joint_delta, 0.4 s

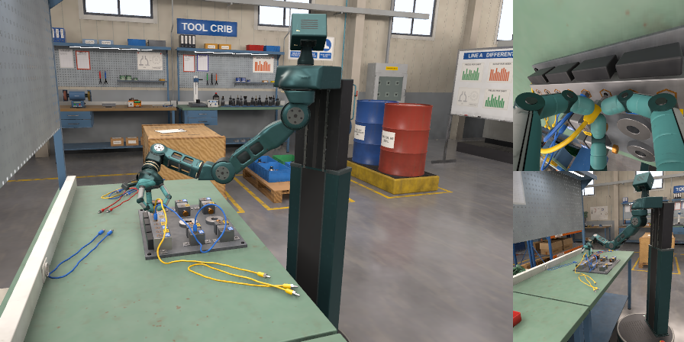R joints 55 44 66 60 -96 139, 488 -307 926, 17 47 -87, -96 -12 -25, 11, tips 0 -14 135, 11 6 136, -12 7 135. Torso joints 641. Base. Camera 1268 820 1414, -74 -63 -24, -65 76 2

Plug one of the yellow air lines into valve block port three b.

R499499498499502498489t500505497i500498500m507492494 B500500500
